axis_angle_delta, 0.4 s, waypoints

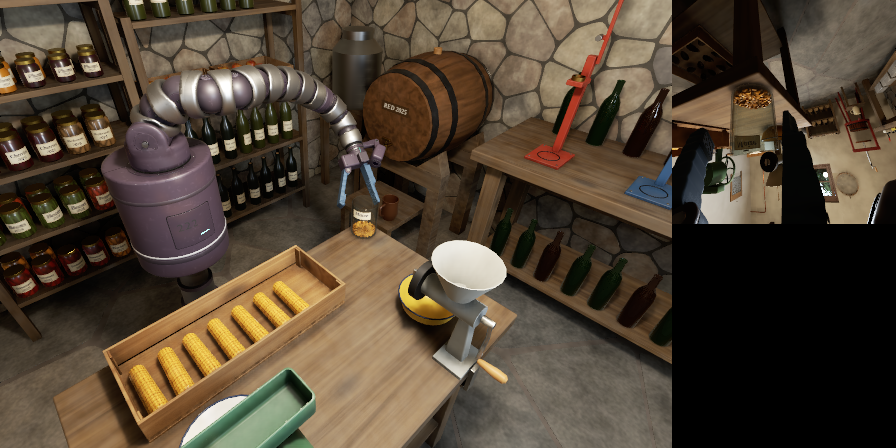R 336 570 88, 74 -21 -64, 28 96 1, 116. Camera 1051 -277 820, -58 54 -60, 68 74 1

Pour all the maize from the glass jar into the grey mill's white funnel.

position: 4.0 -2.7 -3.4; rotation: -0.69 -0.72 -0.08 0.4
